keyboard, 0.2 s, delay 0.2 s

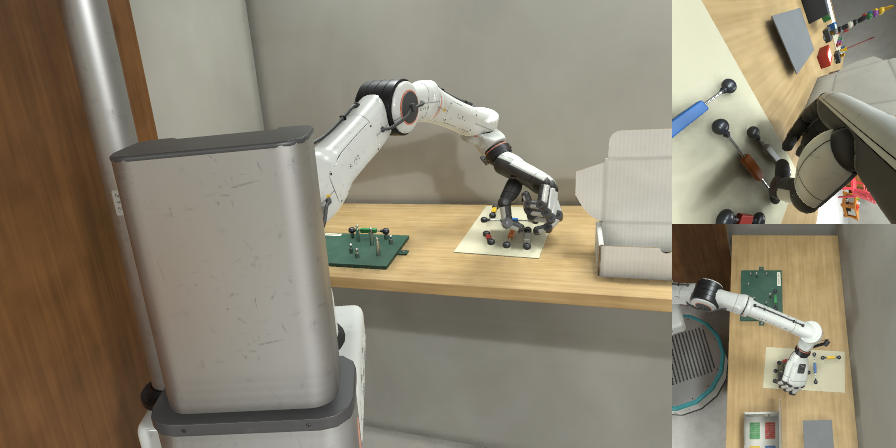R 404 474 1212, -21 88 -43, 94 7 -33, 5, tips 24 47 154, 25 87 157, 9 62 105, -14 57 94, -30 55 85. Camera 496, -3 31 95, 99 11 0

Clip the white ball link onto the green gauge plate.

> f4 x1
